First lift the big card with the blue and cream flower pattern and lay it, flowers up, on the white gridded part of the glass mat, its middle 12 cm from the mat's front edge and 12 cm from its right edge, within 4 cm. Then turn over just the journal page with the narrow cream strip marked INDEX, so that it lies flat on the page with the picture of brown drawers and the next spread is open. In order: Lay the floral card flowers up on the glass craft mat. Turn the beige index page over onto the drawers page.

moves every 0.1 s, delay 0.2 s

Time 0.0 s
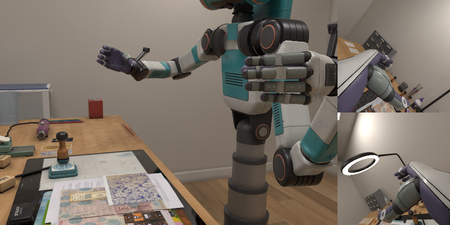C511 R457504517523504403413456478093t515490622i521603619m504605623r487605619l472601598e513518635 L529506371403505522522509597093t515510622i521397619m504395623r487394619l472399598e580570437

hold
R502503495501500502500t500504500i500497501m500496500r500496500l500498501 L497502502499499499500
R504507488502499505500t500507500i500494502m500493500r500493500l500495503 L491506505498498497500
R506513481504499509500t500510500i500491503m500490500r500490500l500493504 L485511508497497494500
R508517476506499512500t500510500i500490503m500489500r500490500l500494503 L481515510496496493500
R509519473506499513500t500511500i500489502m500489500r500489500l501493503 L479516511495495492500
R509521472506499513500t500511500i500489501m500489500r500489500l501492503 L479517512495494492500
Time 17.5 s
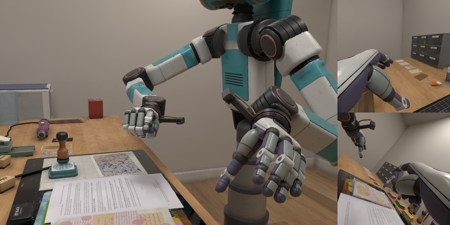C511 R484553427490566425491425435000t533578594i529610616m505529574r492526568l481529564e469529557 L523544350441564451474542587093t515510622i521397619m504395623r487394619l472398598e614557428

R502498506
hold
hold
R500499500
hold
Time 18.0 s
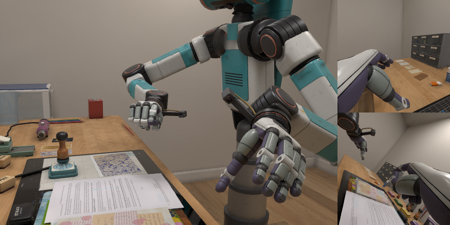C511 R486551434490567426491426434000t533578594i529610616m505529574r492526568l481529564e467526563 L523544350441564451474542587093t515510622i521397619m504395623r487394619l472398598e614557428

hold
R500499500
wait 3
Rt499493507i499499500m500501505r500500501
Rt496469524i496497502m500512526r499500514l500500505
Rt491443529i494495503m499536544r497524544l498509525
Rt487427521i494495503m499565542r495555552l492539541
Rt485438506m499557524r497576534l489562531
Rm500536506r499554511l493561509
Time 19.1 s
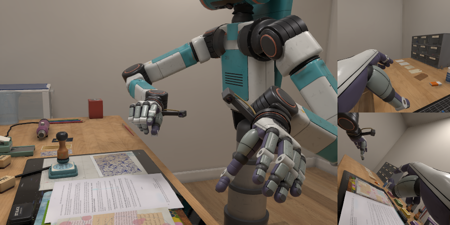C511 R486551434490567426491426434007t530552616i525607618m505540600r491528586l481530572e467526563 L523544350441564451474542587093t515510622i521397619m504395623r487394619l472398598e614557428

Ri499499500m500520499r500528498
Rr500511497l502513495
Rl501505498
hold
Rl500503498
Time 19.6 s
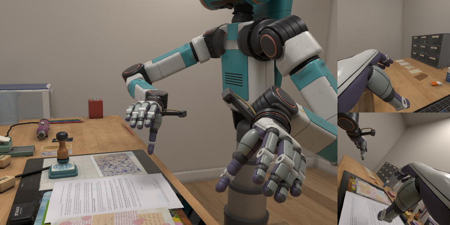C511 R486551434490567426491426434093t515491622i521603619m504601623r488601621l471597600e467526563 L523544350441564451474542587093t515510622i521397619m504395623r487394619l472398598e614557428

Rl500502499
hold
hold
hold
hold
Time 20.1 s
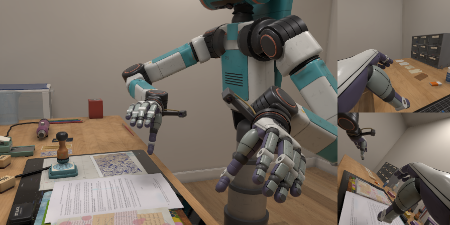C511 R486551434490567426491426434093t515490622i521603619m504605623r488606620l472601598e467526563 L523544350441564451474542587093t515510622i521397619m504395623r487394619l472398598e614557428

hold
hold
hold
hold
hold
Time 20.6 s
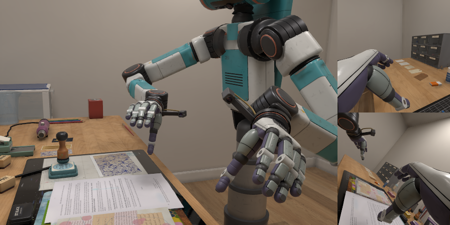C511 R486551434490567426491426434093t515490622i521603619m504605623r488606620l472601598e467526563 L523544350441564451474542587093t515510622i521397619m504395623r487394619l472398598e614557428

done
